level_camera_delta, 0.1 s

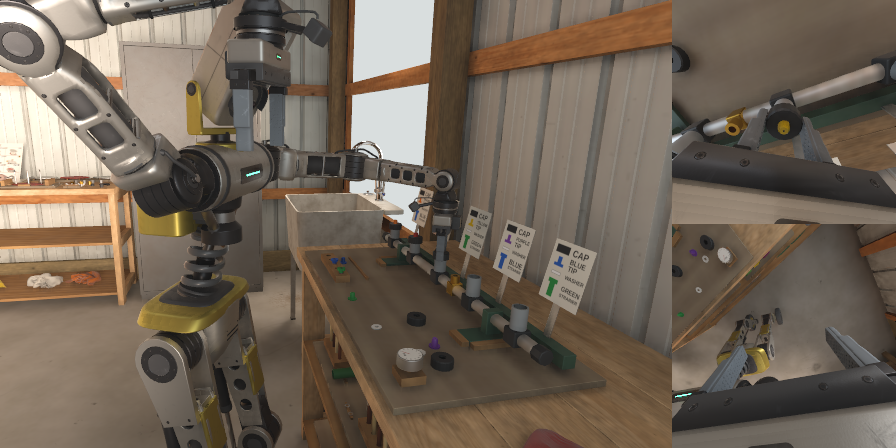R -100 31 619, 0 100 0, -20 0 -98, 110. L 304 367 1195, 0 100 0, 34 0 94, 45. Base. Camera 499, 1 23 97, 100 -2 0

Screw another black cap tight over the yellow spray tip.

R500500500 L500498500500456500512 B500500500
